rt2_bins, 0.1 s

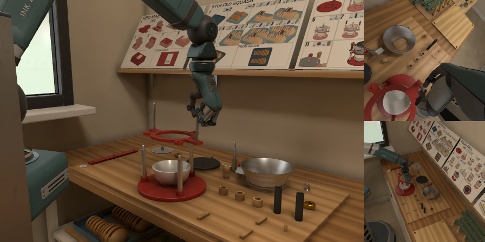R 350 -365 230, 38 46 -80, -51 -61 -60, 4, tips 19 33 107, 18 58 107, 7 45 63. Base. Camera -472 -366 382, 98 4 -18, 4 -100 0

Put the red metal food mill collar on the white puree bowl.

0 128 128 126 128 128 130 255 128 128 128 128 128 128 128 128 128 128 128 128
